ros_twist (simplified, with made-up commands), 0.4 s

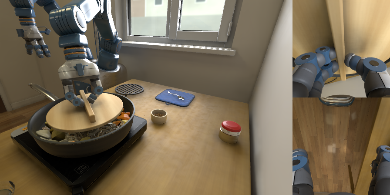R 441 75 245, 0 0 -100, 0 100 0, 115, tips 0 -72 116, 15 70 117, -15 70 117. L 544 552 160, 12 26 -96, -87 50 2, 9, tips 0 16 113, 15 -16 115, -15 -16 116. Camera 794 919 353, -78 -47 -42, -53 85 2

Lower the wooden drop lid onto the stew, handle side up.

right_twist: {linear: {x: 0.000, y: 0.000, z: 0.000}, angular: {x: 0.00, y: 0.00, z: 0.00}}
right_gripper: {position: 0.115}
right_thumb: {thumb_x: 0.000, thumb_y: 0.000, thumb_z: 0.000}
right_index: {index_x: 0.000, index_y: 0.000, index_z: 0.000}
right_middle: {middle_x: 0.000, middle_y: 0.000, middle_z: 0.000}
left_twist: {linear: {x: 0.001, y: -0.001, z: -0.013}, angular: {x: 0.00, y: 0.00, z: 0.00}}
left_gripper: {position: 0.000}
left_thumb: {thumb_x: 0.000, thumb_y: 0.000, thumb_z: 0.000}
left_index: {index_x: 0.000, index_y: 0.000, index_z: 0.000}
left_middle: {middle_x: 0.000, middle_y: 0.000, middle_z: 0.000}
